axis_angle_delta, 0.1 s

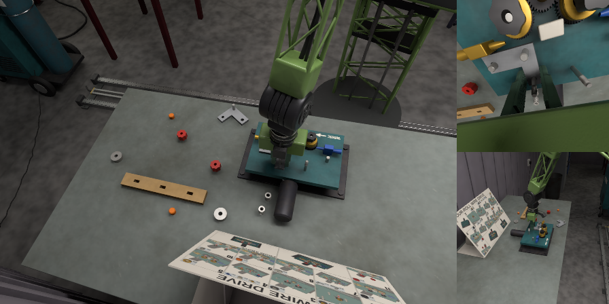R 878 28 907, 0 0 -100, -36 93 0, 25. Base. Camera 1264 229 1648, -38 -39 -84, -60 79 -10

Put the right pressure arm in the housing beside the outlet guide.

position: -0.1 0.0 0.0; rotation: -0.08 0.11 -0.99 0.3; gripper: 4.0
